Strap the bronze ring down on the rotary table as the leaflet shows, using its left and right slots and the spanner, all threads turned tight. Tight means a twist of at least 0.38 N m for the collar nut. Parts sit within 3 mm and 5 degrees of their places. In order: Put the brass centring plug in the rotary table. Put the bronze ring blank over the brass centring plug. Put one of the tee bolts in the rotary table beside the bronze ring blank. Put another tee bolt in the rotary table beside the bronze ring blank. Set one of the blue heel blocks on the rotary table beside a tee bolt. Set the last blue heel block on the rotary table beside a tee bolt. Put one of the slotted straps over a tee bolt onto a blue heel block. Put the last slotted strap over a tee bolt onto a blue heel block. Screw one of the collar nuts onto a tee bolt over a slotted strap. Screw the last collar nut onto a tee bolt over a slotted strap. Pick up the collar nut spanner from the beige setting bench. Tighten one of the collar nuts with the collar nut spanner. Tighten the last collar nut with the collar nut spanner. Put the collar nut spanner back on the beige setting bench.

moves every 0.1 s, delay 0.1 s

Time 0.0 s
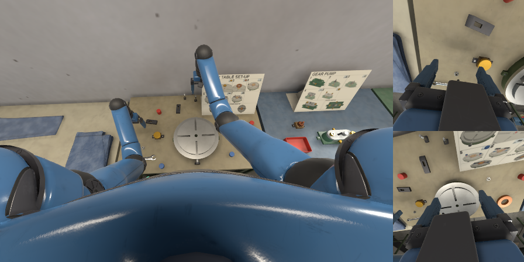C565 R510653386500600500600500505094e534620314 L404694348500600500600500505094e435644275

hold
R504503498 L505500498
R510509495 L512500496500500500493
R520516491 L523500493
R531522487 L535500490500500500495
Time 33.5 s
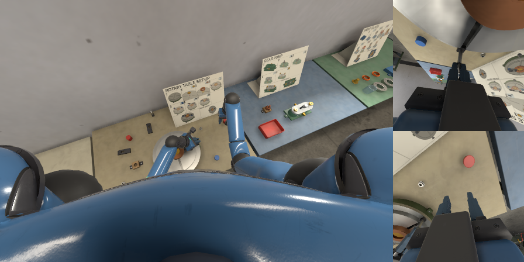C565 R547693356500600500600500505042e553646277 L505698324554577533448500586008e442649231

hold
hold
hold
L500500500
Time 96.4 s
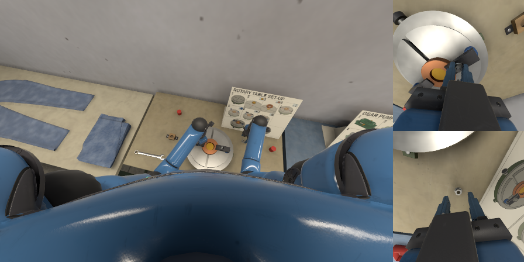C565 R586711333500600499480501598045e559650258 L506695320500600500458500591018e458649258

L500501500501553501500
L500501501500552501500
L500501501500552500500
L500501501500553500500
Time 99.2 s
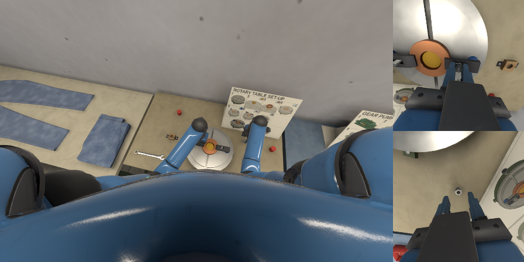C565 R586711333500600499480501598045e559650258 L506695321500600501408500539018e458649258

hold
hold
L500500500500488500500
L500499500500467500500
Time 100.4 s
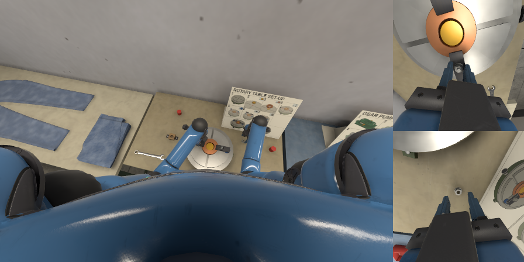C565 R586711333500600499480501598045e559650258 L506695321501600501448501414027e458649257

L500500499499448500500
L500500500500448500500
L500500500500448500500
L500500500500448500500
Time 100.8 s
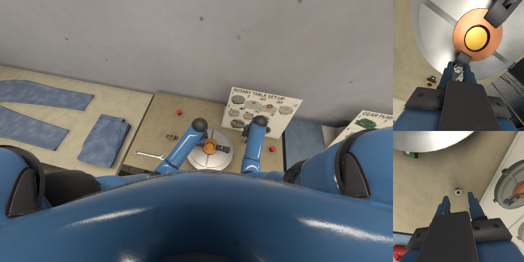C565 R586711333500600499480501598045e559650258 L506695320500600500525500403027e458649258

L500500500500449499500
L500500500500449499500
L499499500500448500500
L500499500500448500500
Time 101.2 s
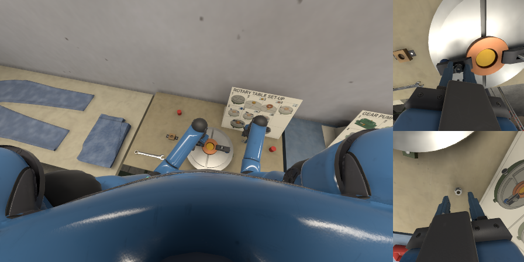C565 R586711333500600499480501598045e559650258 L506695321500600501587500450027e458649257

L500500500500448500500
L500500500500448499500
L500500500500448499500
L500500499500448500500
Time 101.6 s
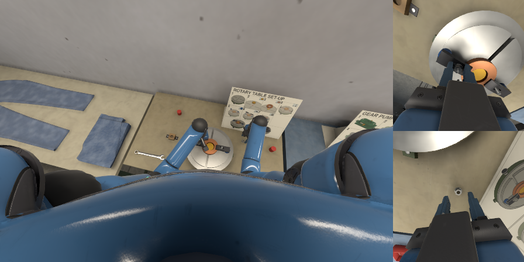C565 R586711333500600499480501598045e559650258 L506695321500600501596499527027e458649257

L500499500500448500500
L500499500500448499500
L500500500500448499500
L500500500500449500500
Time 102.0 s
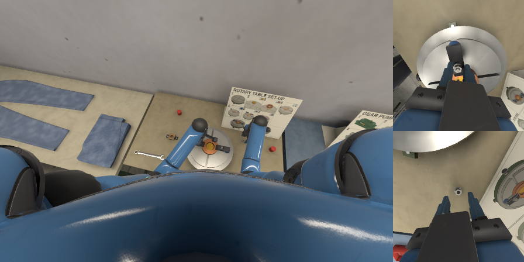C565 R586711333500600499480501598045e559650258 L506695321500600501548499588027e458649257

L500500500500449500500
L500500499500448499500
L500500499500448499500
L500500500500448500500
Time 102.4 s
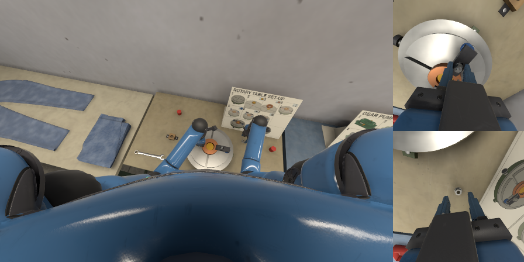C565 R586711333500600499480501598045e559650258 L506695320500600501471499596027e458649257

L500500500500460500500
L500499500500481500500
hold
hold
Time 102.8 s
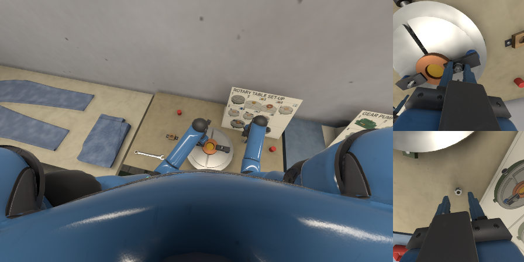C565 R586711333500600499480501598045e559650258 L506695320500600501431499572027e458649257

hold
L500500500500500500473
hold
hold
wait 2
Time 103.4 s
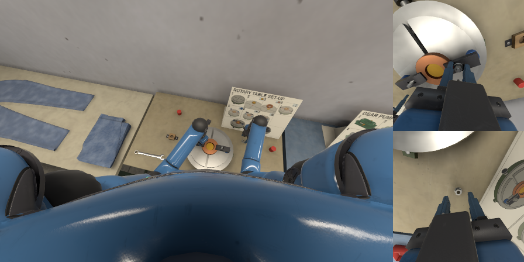C565 R586711333500600499480501598045e559650258 L507695321500600501431500572021e458649258

hold
L499501500500512500500
L499501500500534500500
L500501500500548500500
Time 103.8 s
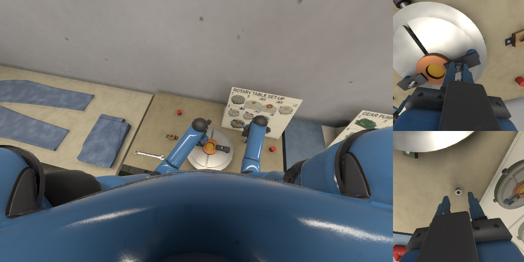C565 R586711333500600499480501598045e559650258 L506695321500600501436500577018e458649258

L500501500500552500500
L500501500500552501500
L500501500501552501500
L500501501501553500500
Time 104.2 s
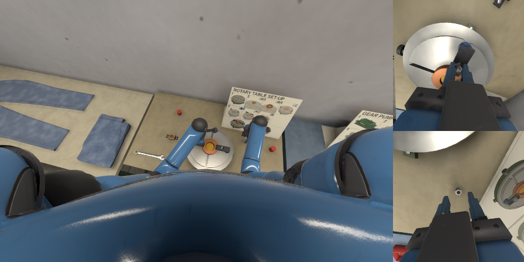C565 R586711333500600499480501598045e559650258 L506695320500600500506500600018e458649258

L500501501500553500500
L500501501500552500500
L500501501500552500500
L500501501501553500500
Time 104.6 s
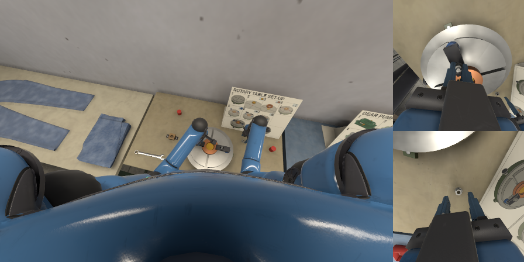C565 R586711333500600499480501598045e559650259 L506695321500600500576500565016e458649258

L500501501501553500500
L501501501501552500500
L501501501501552500500
L501501502501552500500
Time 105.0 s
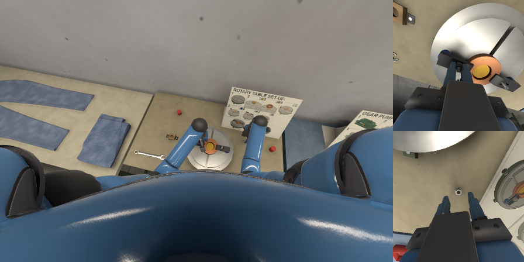C565 R586711333500600499480501598045e559650259 L506695320500600500600500491016e458649258

L501501502500553500500
L501501501500553500500
L502501501501552500500
L502501501501552500500
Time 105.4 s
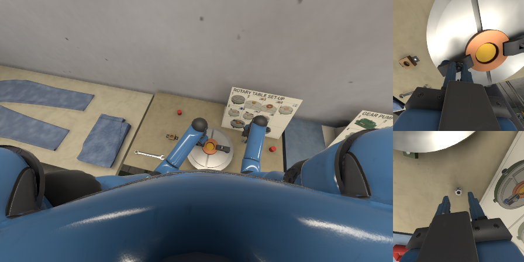C565 R586711333500600499480501598045e559650259 L506695320500600500563500423016e458649258

L501501501500553499500
L501501501500553499500
L500501501501552500500
L500501500501552500500
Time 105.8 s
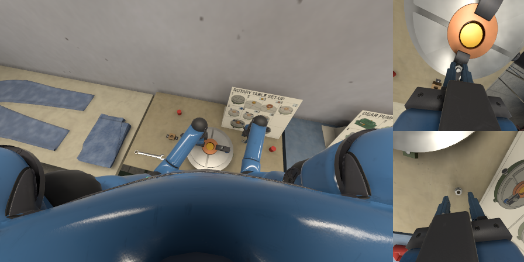C565 R586711333500600499480501598045e559650258 L506695321501600500489500401016e458649258

L500501500501552500500
R500504500500499500497 L500501500501552500500
R500510500 L500501500501553501500
R500515500501499500500 L500501500501553501500
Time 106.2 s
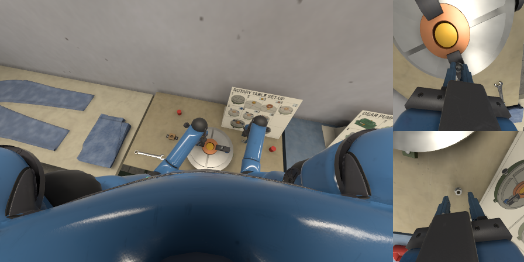C565 R586712333500600499479501598045e559650258 L506695321501600500421501438016e458649258

R500518500 L500501500500552500500
R499517499 L499501500500552500500
R499512500500500500489 L499501500500552500500
R500507500 L499501500500540500500
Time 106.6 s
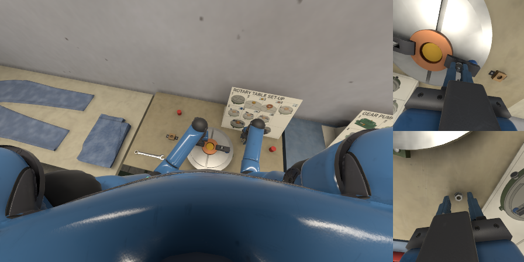C565 R586719333500600500478500598042e559650258 L506695321500600500401500513016e458649258

L499501500501519500500
hold
L498501500500501500500
hold
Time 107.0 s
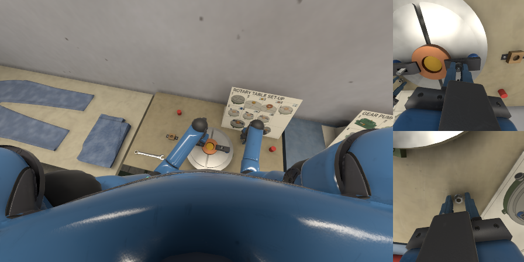C565 R586721333500600500478500598031e559650259 L507695321501600501412500548016e458649258

hold
R499500500500500500469 L498501500500499501513
hold
hold
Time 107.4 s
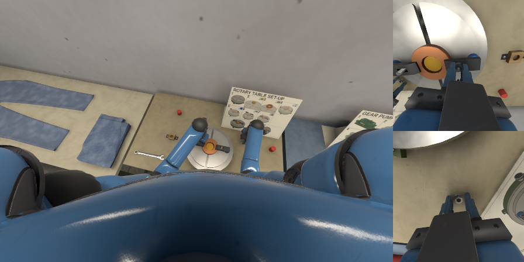C565 R586721333500600500478500598031e559650259 L506695321500600501413500549016e458649258

hold
L499501499500500500500
hold
hold
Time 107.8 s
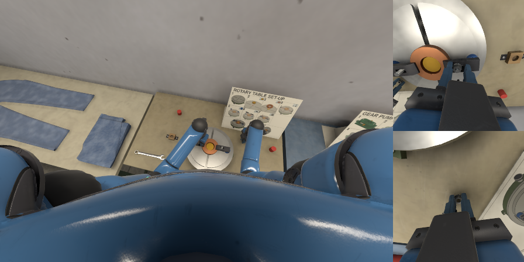C565 R586721333500600500478500598016e559650259 L506696320500600500413500549029e458649257

hold
hold
R500491500500496500500 L500493500500499500500
R499482500500492500500 L499486500500497500500
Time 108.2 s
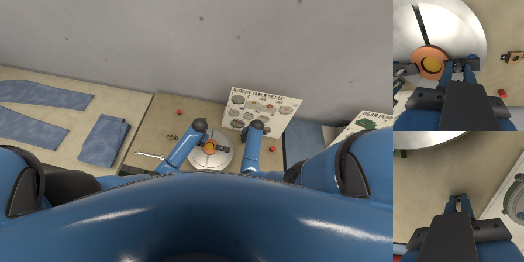C565 R586721333500600500477500597016e559650259 L506695320500600501412500548029e458649257

R497471499500485500500 L494486499500488500500
R493462496500477500500 L488489498500476500500
R484455492500471500500 L480492496500465500500
R475453488500467500500 L473494495500457500503
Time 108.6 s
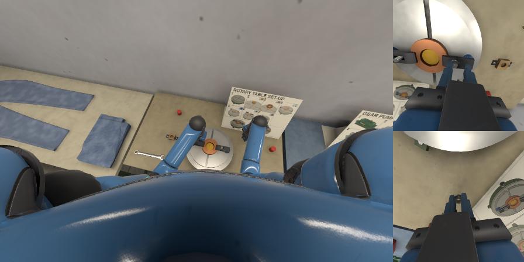C565 R584706332500600500451500587016e558650256 L502689320500600501403500524029e457649257

R464459483499465500500 L469496495500452500500
R455468479499465501500 L468498495500450500504
R451478477499465501500 L468499494500449500500
R451486476499466501500 L469499494500449500503
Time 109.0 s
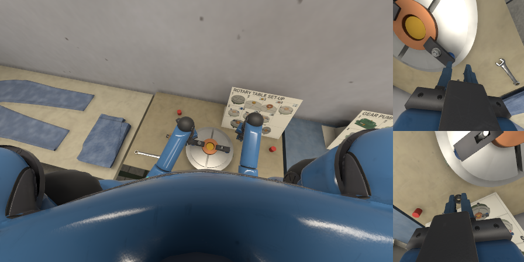C565 R567690324500600501414500551016e555651249 L489688318500600501412501452033e452650251

R455493478499470501500 L469500495499450500500
R461496481500474501500 L469500495499450500500
R467498485500478501500 L469501495500449500500
R474500488499483500500 L468502495500450501500
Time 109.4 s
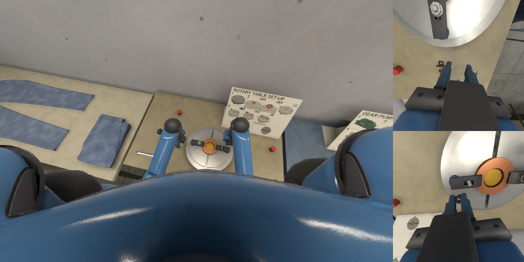C565 R550687316500600500401500514016e556650239 L477688316501600500462500407034e448651244

R482501491499488500500 L468502495500450501500
R488500494500493501500 L469502495500450500504
R494500498500497501500 L469503495500449500500
L469504495500449500505
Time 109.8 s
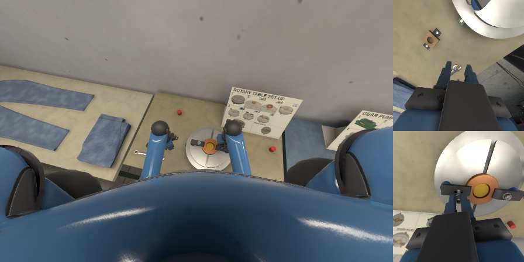C565 R542686312500600500400500494016e558650237 L461689313501600501547500412034e446650237

R500500500 L469506494499450500500
L469506495499450501500
L469507495500450501500
L470509495500450501500
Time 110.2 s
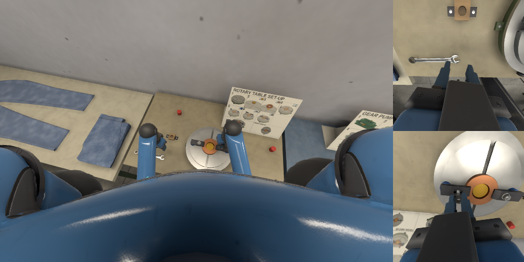C565 R541687312500600500400500494016e558650237 L447692311501600500595500470039e448650233

L471511495500450500500
L472513495500450500503
L474517496500450501500
L477520496499451501504
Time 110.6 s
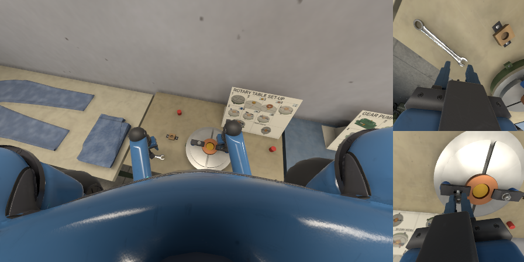C565 R541687312500600500400500494016e558650237 L434697309501600500589499545041e450650231

L483521497500455500500
L488521498500461500500
L493518499500469501500
L497513500500477501500
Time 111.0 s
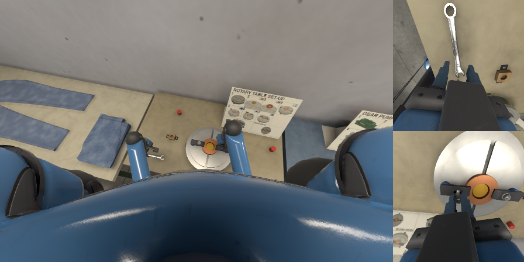C565 R541687312500600500400500494016e558650237 L427707308501600500543500590043e452650232

L499510499500483500500
L499508500500487500500
L500504500500493500500
hold
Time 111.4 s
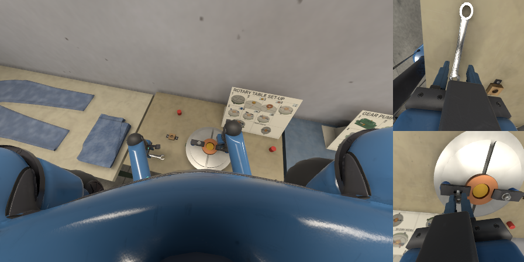C565 R541687312500600500400500494016e558650237 L426711308500600500520500598043e452650232

hold
R500505500
R500511499
R501511499
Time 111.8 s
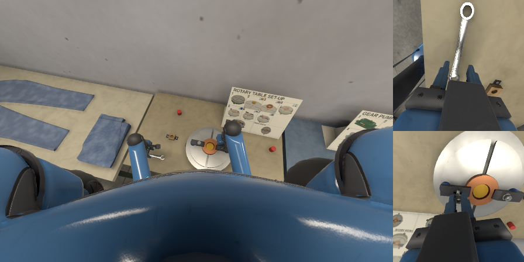C565 R541688312500600500400500494016e558650237 L427711308500600500520500598043e452650232

R501508500
R500506500
R500506500
R500507500
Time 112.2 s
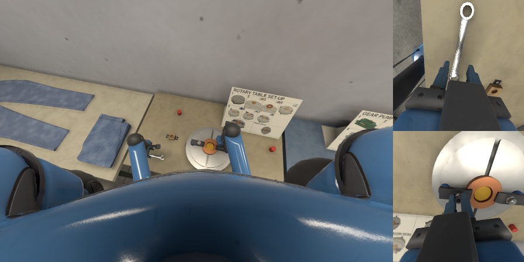C565 R542692312500600500400500494016e558650236 L427711308500600500520500598043e452650232

R500507500
R500504499
hold
R500500500
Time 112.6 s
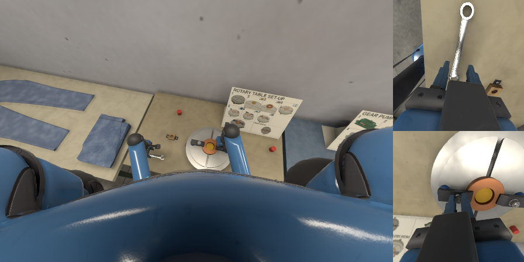C565 R542694312500600500400500494016e559649235 L427711308500600500520500598043e452650232

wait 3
R500501500
hold
hold
R500501501500521500500
R500501501500544500500
R500501500500552500500
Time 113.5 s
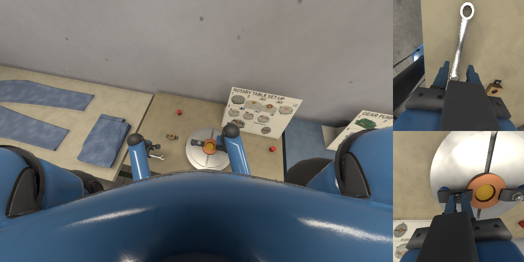C565 R542694312500600500401500516016e559649235 L427711308500600500520500598043e452650232

R500501500501552500500
R500501500501552500500
R501501500500553500500
R501501500500553500500
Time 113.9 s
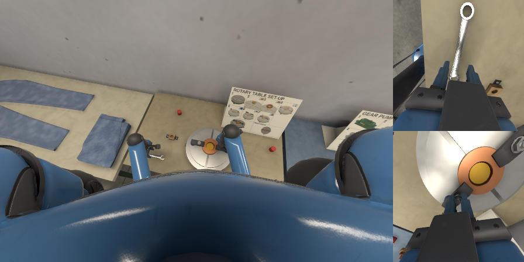C565 R542694312500600501442500582016e559649235 L427711308500600500520500598043e452650232

R500501500500552500500
R500501500500552500500
R501501500500553500500
R501501500500553500500
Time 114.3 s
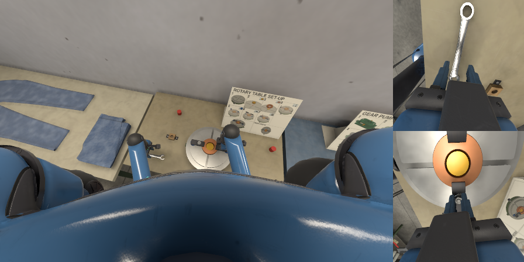C565 R542694312500600501518500598016e559649235 L427711308500600500520500598043e452650232

R501501500500552500500
R500501500500552500500
R500501500500553500500
R501501500500553500500
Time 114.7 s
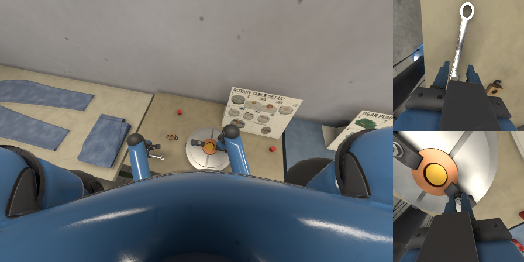C565 R542694312500600501583500556016e559649235 L427711308500600500520500598043e452650232

R501501500500552500500
R500501500500552500500
R500501500500553500500
R500501500500552500500
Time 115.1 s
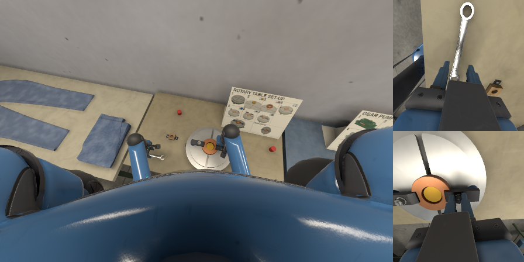C565 R542694312500600500598500480016e559649235 L427711308500600500520500598043e452650232

R500501500500552500500
R500501500500553500500
R500501500500553500500
R500501500500552500500
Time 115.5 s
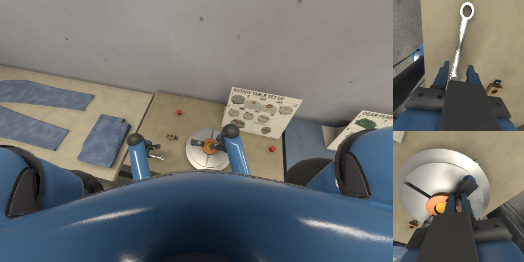C565 R542695312500600500554500416016e559649235 L427711308500600500520500598043e452650232

R500501500500552500500
R500501500500553500500
R500502500501553500500
R500502500501552500500
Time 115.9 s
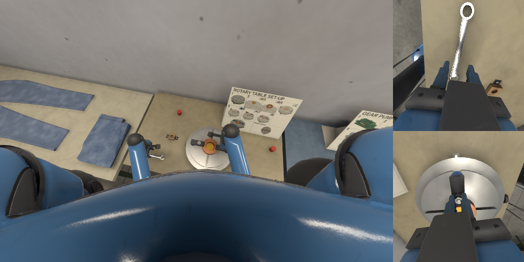C565 R542695312500600500488500401016e559650235 L427711308500600500520500598043e452650232

R500501500500552500500
R500501500500553501500
R500502500500549500511
R500501500500530500500
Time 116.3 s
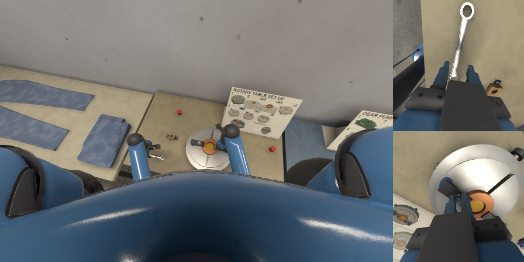C565 R542695312500600500415500447016e559649235 L427711308500600500520500598043e452650232

hold
R500501500500502500500
hold
hold
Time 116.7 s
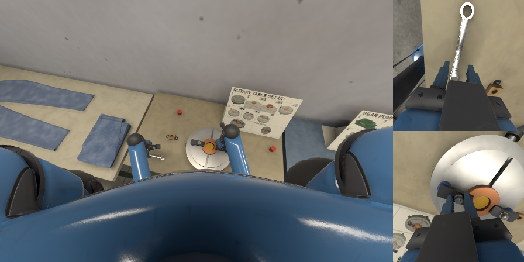C565 R542695312500600500407500463027e559649235 L427711308500600500520500598043e452650232

R500500500500496500500
R500500500500478500500
R500500500500458500500
R500500500500450500500
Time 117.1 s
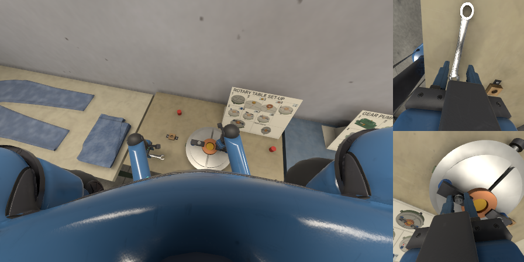C565 R542695312500600500418500443027e559649235 L427711308500600500520500598043e452650232

R500500500500448500500
R500499500500448500500
R500499500500448500500
R500500500500448500500
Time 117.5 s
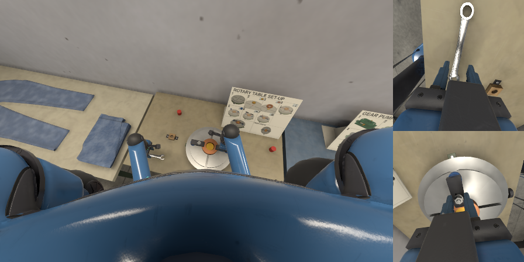C565 R542695312500600500484500401027e559649235 L427711308500600500520500598043e452650232

R500500500500448500500
R500500500500448500500
R500500500500449500500
R500500500500449500500
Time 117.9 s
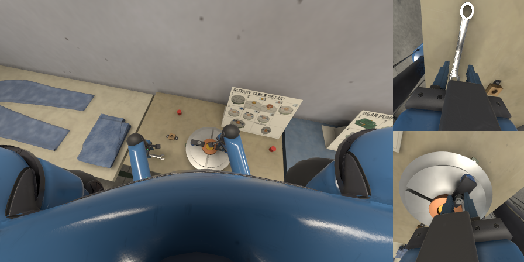C565 R542695312500600500559500419027e559649235 L427711308500600500520500598043e452650232

R500500500500448500500
R500500500500448500500
R500499500500448500500
R500499499500448499500
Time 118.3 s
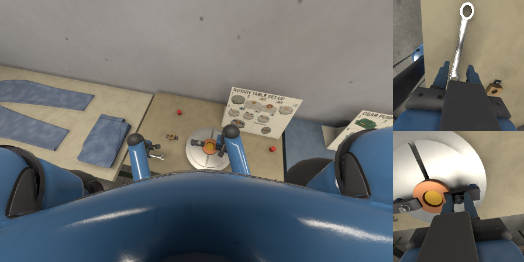C565 R542695312500600501597500476027e559649235 L427711308500600500520500598043e452650232

R500500500500448499500
R500500500500448500500
R500500500500449500500
R500500500500449500500
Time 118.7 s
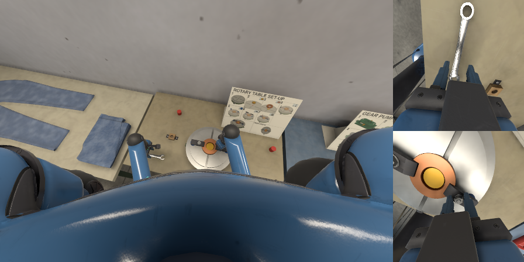C565 R542695312500600501579500561027e559649235 L427711308500600500520500598043e452650232

R500500500500448499500
R500500500500448499500
R500500500500448500500
R500499500500448500500
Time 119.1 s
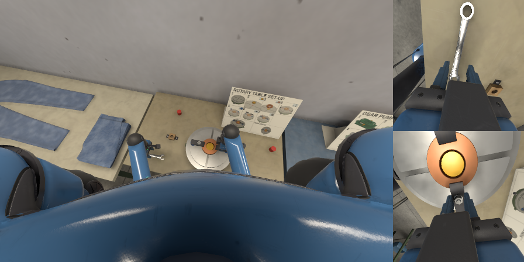C565 R541695312500600500512500599027e559649235 L427711308500600500520500598043e452650232

R500499500500448500500
R500500500500448500500
R500500500500448500500
R500500500500448499500
